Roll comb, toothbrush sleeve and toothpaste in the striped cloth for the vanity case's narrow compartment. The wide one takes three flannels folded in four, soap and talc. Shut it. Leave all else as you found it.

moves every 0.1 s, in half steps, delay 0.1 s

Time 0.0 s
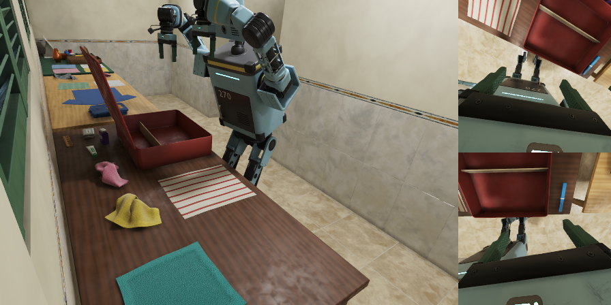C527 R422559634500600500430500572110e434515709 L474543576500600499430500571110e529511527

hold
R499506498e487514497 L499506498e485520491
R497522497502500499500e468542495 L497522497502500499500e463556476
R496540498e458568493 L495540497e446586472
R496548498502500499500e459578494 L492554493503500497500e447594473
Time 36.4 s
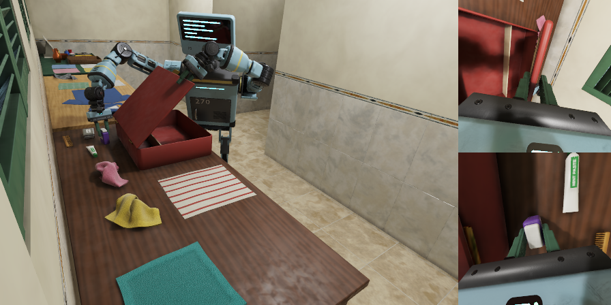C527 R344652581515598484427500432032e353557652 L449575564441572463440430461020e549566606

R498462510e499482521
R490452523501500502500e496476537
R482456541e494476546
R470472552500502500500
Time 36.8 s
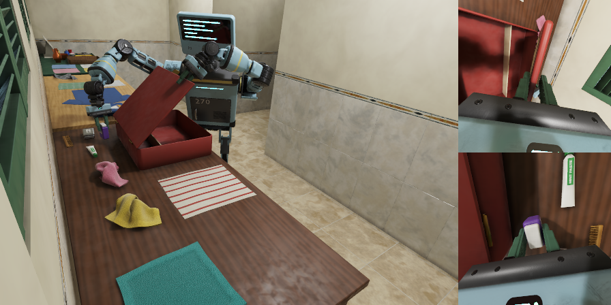C527 R342644585514598485427500432032e353553657 L449575564441572463440430461020e549566606

R465488562
R460496566500504500500
R460496566
R463498566500504500500
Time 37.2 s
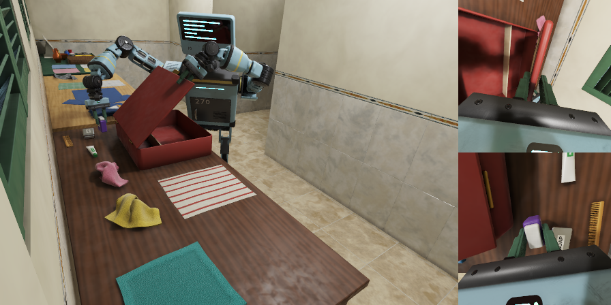C527 R335641599514598484425500434032e350550669 L449575564441572463440430461020e549566606

R466500566501506502500
R471502570501506502500
R478506572502506499500
R485512574502506499500
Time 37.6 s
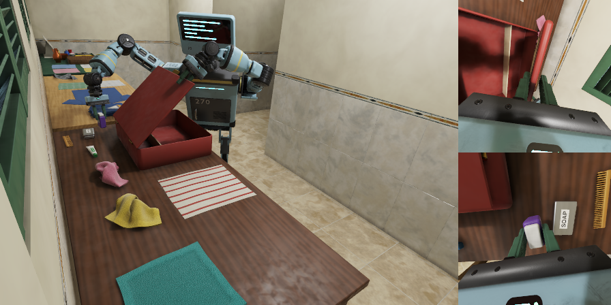C527 R329641614513598484423500436032e349548681 L449575564441572463440430461020e549566606

R491516572
R497524559501502502500
R499532547
R500536528500502500500
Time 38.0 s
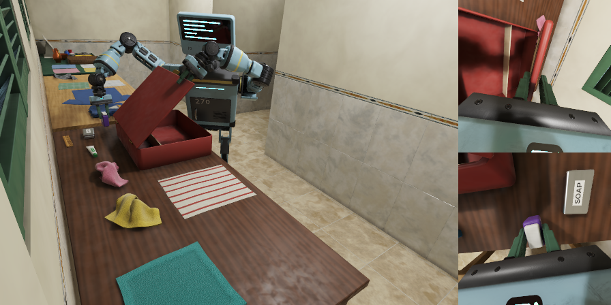C527 R327646628512598484421500439032e350546691 L449575564441572463440430461020e549566606

R499532511
R500520503
hold
hold
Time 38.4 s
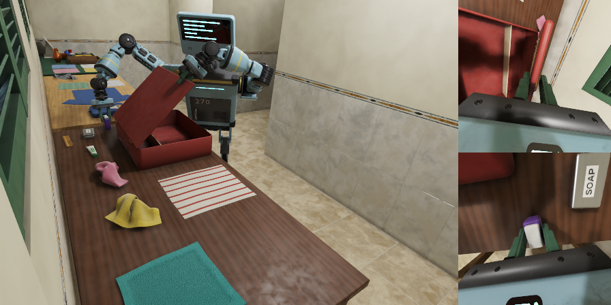C527 R327652631512598483421500439032e349548691 L449575564441572463440430461021e549566606

hold
R500500500500500500530
hold
hold
hold
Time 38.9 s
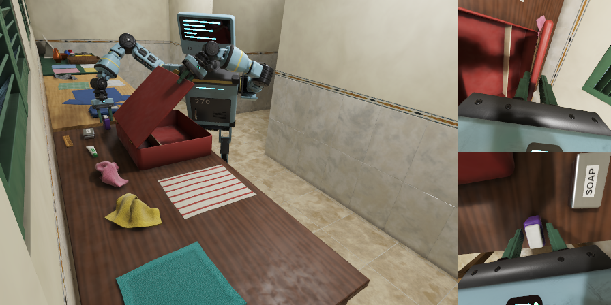C527 R327652631512598483421500439054e349548691 L449575564441572463440430461020e549566606

hold
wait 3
R498480504500500500497
R495456507
R493434508499500498500
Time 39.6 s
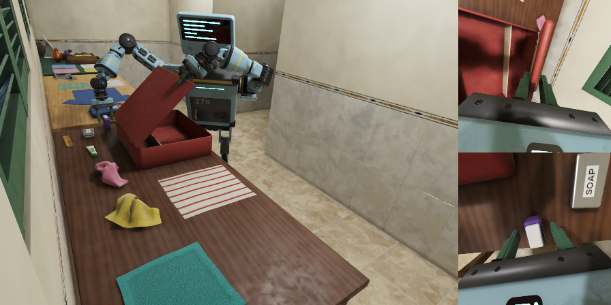C527 R327650631512598483421500439059e350547692 L449575564441572463440430461021e549566606

R495426504496500495500e517482537
R499438480492500493500e505496525
R499458452489500493500e491510502
R500478430490502490500
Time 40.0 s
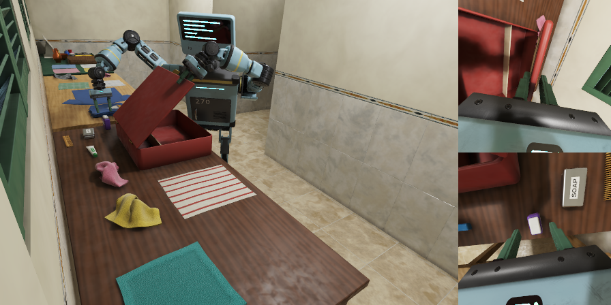C527 R326636631515597480420500439059e353544698 L449575564441572463440430461020e549566606

R501490419490502490500
R503494415491502492500
R505496414489502493500
R506498415491502495500
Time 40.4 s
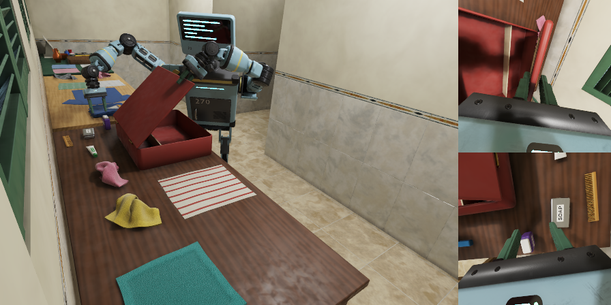C527 R326632614521594473420500440059e348549691 L449575564441572463440430461021e549566606

R507500417492500493500
R509502416492500493500
R510508417489502493500
R513514417489502493500
